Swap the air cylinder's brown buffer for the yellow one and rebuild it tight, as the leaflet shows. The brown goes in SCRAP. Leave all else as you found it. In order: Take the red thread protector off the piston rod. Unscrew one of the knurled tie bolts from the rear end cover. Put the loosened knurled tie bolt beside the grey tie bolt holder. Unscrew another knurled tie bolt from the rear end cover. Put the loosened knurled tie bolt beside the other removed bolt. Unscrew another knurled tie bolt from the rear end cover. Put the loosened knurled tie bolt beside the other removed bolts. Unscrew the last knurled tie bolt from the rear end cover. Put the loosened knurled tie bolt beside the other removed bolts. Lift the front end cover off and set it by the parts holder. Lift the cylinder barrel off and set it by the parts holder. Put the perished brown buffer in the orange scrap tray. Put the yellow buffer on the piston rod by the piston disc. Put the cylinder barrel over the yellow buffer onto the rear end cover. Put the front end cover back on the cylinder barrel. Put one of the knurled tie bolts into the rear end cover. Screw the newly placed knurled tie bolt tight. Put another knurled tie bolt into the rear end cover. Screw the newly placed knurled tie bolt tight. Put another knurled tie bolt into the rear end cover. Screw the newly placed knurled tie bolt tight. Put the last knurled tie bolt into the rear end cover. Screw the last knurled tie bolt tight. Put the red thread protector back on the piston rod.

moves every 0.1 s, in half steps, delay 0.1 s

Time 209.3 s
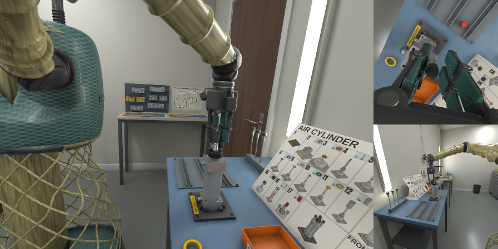C513 R527539379500600500594500535026e449448294

R516500500498606499500e508480516
R515500497498604499500
R512500494500604500500
R512498491500604500500
R509498489500606500500
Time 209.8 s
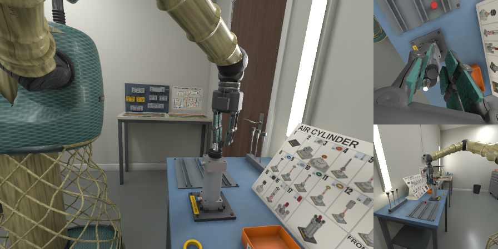C513 R531539378500600500574500432026e451442299

R507498488498606499500
R504498485498604499500
R501498486500606500500
R497500485500606500500
R496500486498604499500
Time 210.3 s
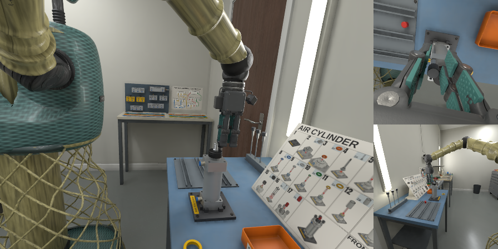C513 R533539374500600500482500402026e449436301

R491498488498598499500
R493498492500570500500e493486502
R495498496500534500486e499496502
R498500499500512500500
hold
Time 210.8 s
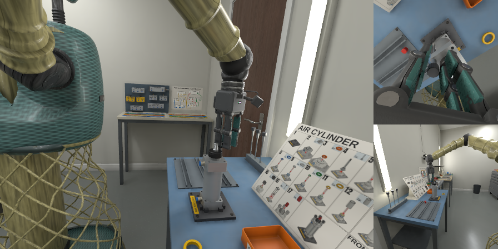C513 R531539372500600500427500431020e447432302

hold
hold
hold
R504500508499456502500
R507500513499412502500
R506500515500396500500
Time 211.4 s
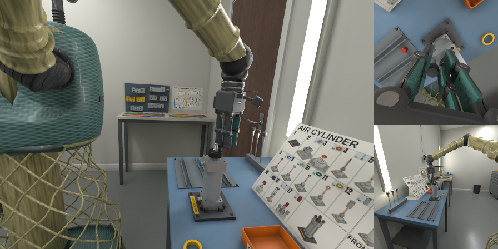C513 R531539372500600500437500423019e448433302

R503500515500396500500
R499500517500394500500
R498500519500394500500
R494500518500396500500
R490500515502396501500
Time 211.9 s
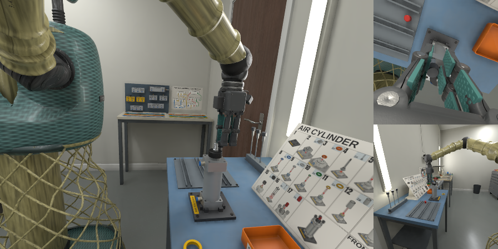C513 R532539376500600499531499405019e450439300

R489500514502396501500
R486500512502394501500
R485500509502394501500
R483500505502394501500
R483500502502394501500
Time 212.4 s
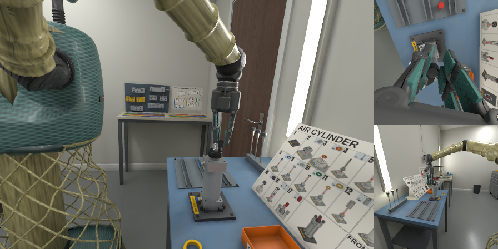C513 R529539379501600499597499474019e450445297

R483500499500396503500
R484500498500400503500
R487500497500418503500
R491500498500450503500
R496500499500478503510
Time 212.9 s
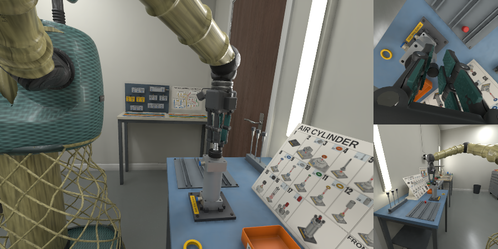C513 R525539378501600500579499562019e448450293

R499500502499494502506
hold
R499498502500500500500
R502498504502522501500
R508498506500564500500e508494509
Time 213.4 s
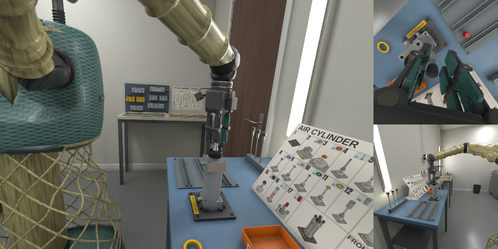C513 R525539378500600500572500569026e448450292

R514500508500592500500
R517500508500602500500
R515498504500604500500
R513498500498606499500
R515500497498606499500
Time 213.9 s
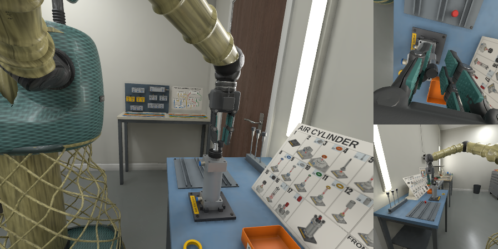C513 R529539380500600500600500496026e450447296

R515500494500604500500
R512498491500606500500
R509498489500606500500
R507498488498604499500
R504498485498606499500e493484502
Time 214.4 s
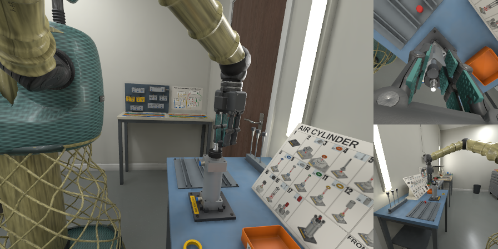C513 R532539377500600500541500409026e451439300

R498500486498606499500
R497500485500606500500
R496498486500604500500
R493498489498598499500
R492498494498568499500
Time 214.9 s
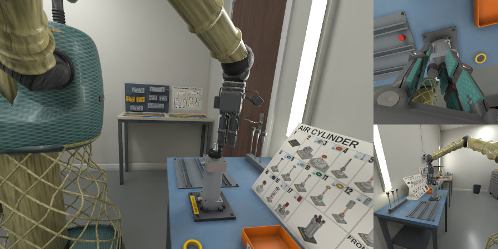C513 R532539373500600500454500411026e449435301

R495500496500534500486
R498500499500514500500
hold
hold
hold
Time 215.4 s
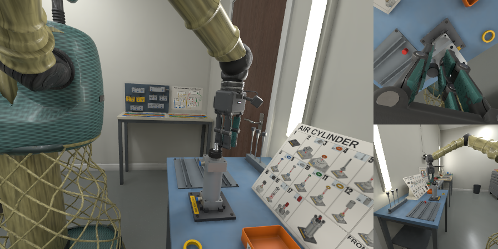C513 R531539372500600500427500432020e447432302

hold
R505498507500454500500
R509498512500410500500
R506498515500396500500
R504498518500396500500
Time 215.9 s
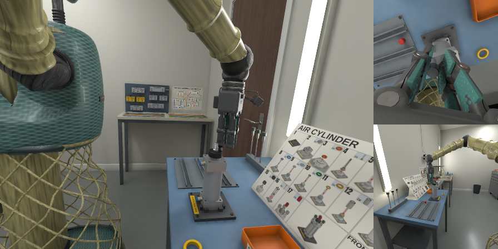C513 R532539373500600500462500407019e448435301

R501498518500396500500
R498498519500396500500
R494498518500394500500
R490498515502394501500
R489498514502396501500
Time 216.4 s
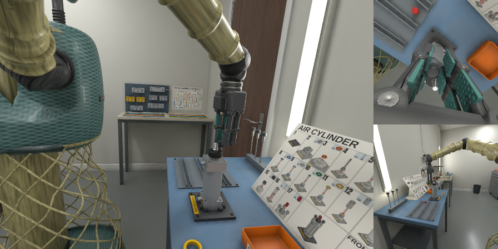C513 R531539378500600500566500425019e451442299

R486498512502396501500
R485498509500394500500
R483498505502394501500
R483498502502394501500
R483498499500396500500
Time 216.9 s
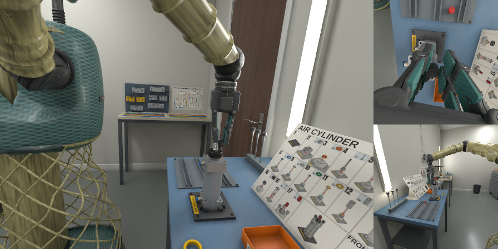C513 R528539379501600500600499504019e450446296

R484498498499398502500
R487498497499418502500
R491498498499452502500
R494498501500478503510
R498498503500492503506
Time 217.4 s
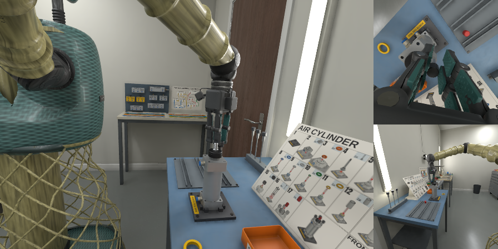C513 R525539378501600500573499568019e448450292

R498498503500500500500
hold
R502500497500510500500e501506498
R512500491499524502500e504504501
R516500487499534502500
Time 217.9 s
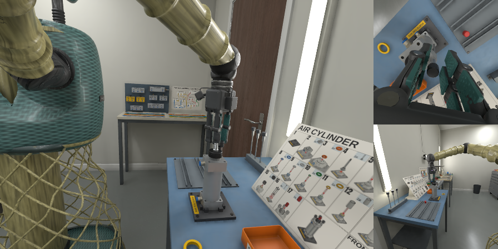C513 R525539378500600500576500566026e447451292

R513500487500536500500
R506500492500528500500
R501500496500516500500
R501498498500506500484
hold
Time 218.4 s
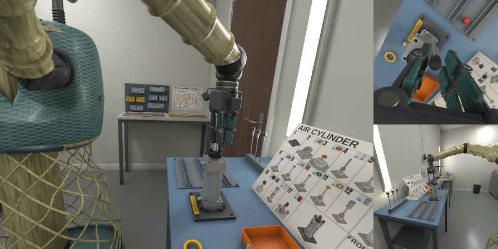C513 R528539375500600500589500546025e448451292

hold
hold
R499498502498476499500
R499498502500436500500
R499500502500408500500
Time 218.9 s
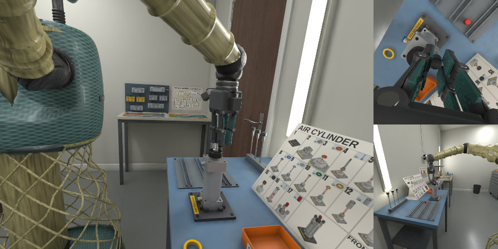C513 R528539375500600500582500557017e447451292

R499500502500400500500
R499498502500414500500
R499498502500444500500
R499498502500474500500
R499494502500490500500
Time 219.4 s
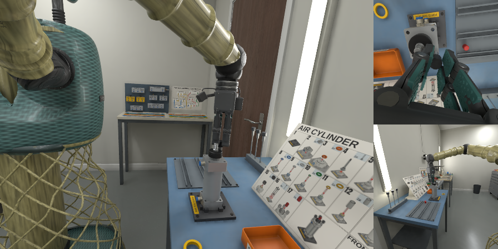C513 R528539375500600500523500597017e447454291

R499492502
hold
hold
hold
R502482501
R502462501
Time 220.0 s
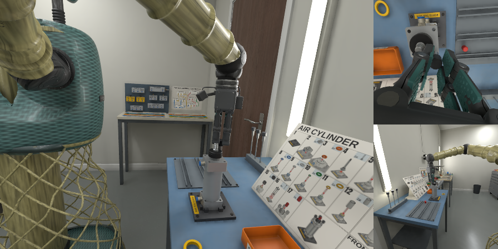C513 R528538375500600500522500598017e447453291

R499438502
R498422503
R499408502
R499400502
R499394502
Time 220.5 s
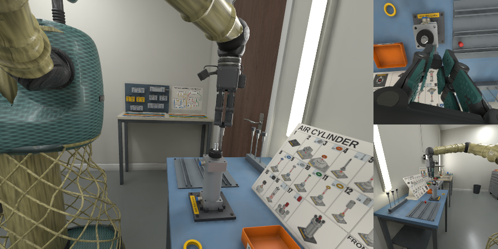C513 R528521375500600500522500598017e444448291

R502394504
R507398511499506502500
R517410521499514502500
R539442544500530500500
R560478565500548500500
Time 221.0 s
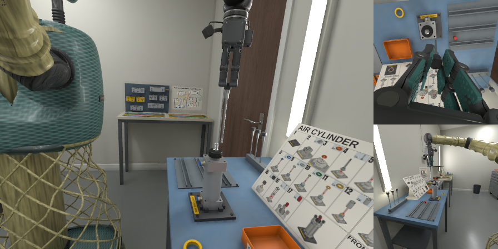C513 R530493377500600500527500596017e443438295

R569510574498554499500
R569532574498552499500
R561550568501550498500
R557560563501548498500
R555564559500544497500
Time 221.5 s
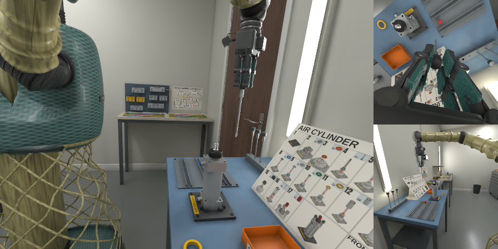C513 R547496395499600500568501574017e459428316

R554566561500544497500
R554566561501544498500
R556566562501544498500
R557566560500544497500
R557566557500542497500
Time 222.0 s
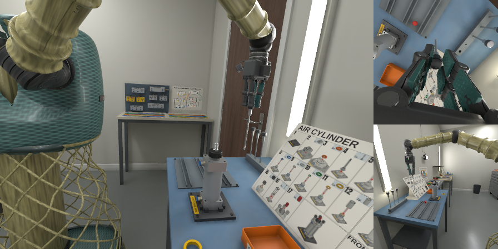C513 R563514412499600500592501539017e475430335

R564562548501534498500
R568558536501524498500
R565546521500512497500
R554534509500504497500
R532518502
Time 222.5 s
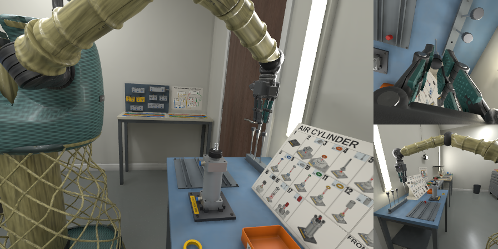C513 R582530423499600500599501513017e490441356

R513508500
R504502501
R503504500
hold
hold
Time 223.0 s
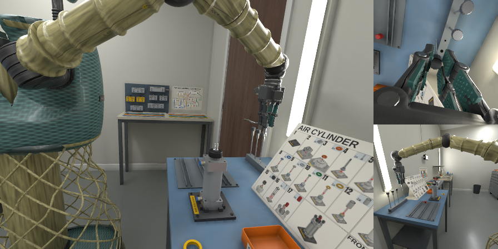C513 R585532424500600500599500513017e491443357

hold
hold
R499498502
R509502505
R528506507
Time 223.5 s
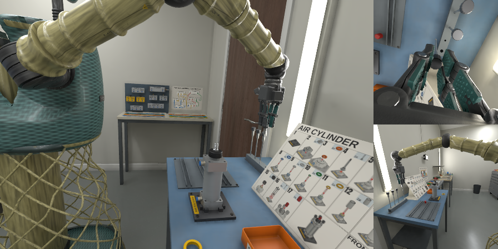C513 R585532423500600500599500513017e491443357

R538510510
R535512510
R522514507
R509514502
R501514498
